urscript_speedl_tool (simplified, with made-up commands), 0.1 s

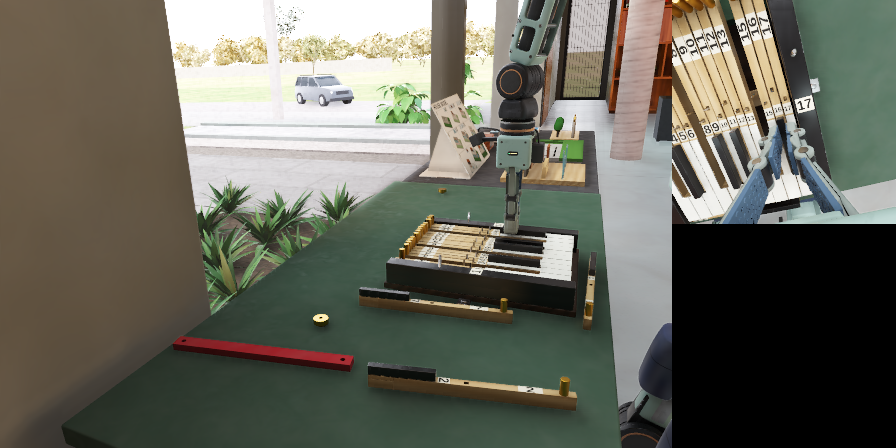R 342 345 964, 1 100 0, 43 0 90, 9. Base. Camera 405, -2 32 95, 100 5 0

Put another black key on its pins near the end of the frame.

speedl(in_tool([0.000, 0.000, 0.000, 0.00, 0.00, 0.00]), a=5)
rq_move(211)
set_base([0.000, 0.000, 0.00])
